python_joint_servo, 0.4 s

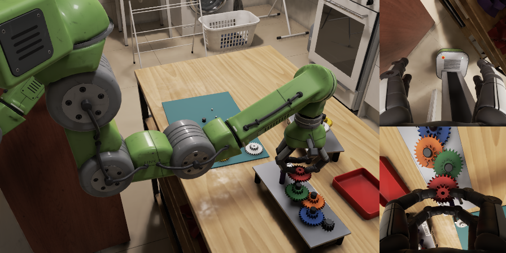R joints 43 2 67 44 120 148 -38, 426 -522 108, 0 0 -100, -42 91 0, 21, tips 18 -17 131, 18 19 131, -18 6 130, -18 -6 130. L joints -12 -49 85 82 105 165 -153, 363 137 106, 0 0 -100, 0 -100 0, 126, tips 18 74 147, 18 -74 147, -18 -74 147, -18 74 147. Torso joints 743. Base. Camera -285 -589 762, 70 37 -61, 44 -90 -4
right.servo_j([0.754, 0.034, 1.173, 0.764, 2.094, 2.578, -0.668])
right.gripper.move(0.021)
right.move_thumb(0.018, -0.017, 0.131)
right.move_index(0.018, 0.019, 0.131)
right.move_middle(-0.018, 0.006, 0.130)
right.move_ring(-0.018, -0.006, 0.130)
left.servo_j([-0.206, -0.853, 1.487, 1.430, 1.828, 2.880, -2.679])
left.gripper.move(0.126)
left.move_thumb(0.018, 0.074, 0.147)
left.move_index(0.018, -0.074, 0.147)
left.move_middle(-0.018, -0.074, 0.147)
left.move_ring(-0.018, 0.074, 0.147)
torso.move(0.743)
base.move(0.000, 0.000, 0.000)

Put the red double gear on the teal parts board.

right.servo_j([0.741, 0.044, 1.303, 0.663, 2.011, 2.679, -0.757])
right.gripper.move(0.006)
right.move_thumb(0.018, -0.009, 0.127)
right.move_index(0.018, 0.005, 0.124)
right.move_middle(-0.018, -0.005, 0.123)
right.move_ring(-0.018, 0.005, 0.123)
left.servo_j([-0.206, -0.852, 1.486, 1.430, 1.828, 2.880, -2.679])
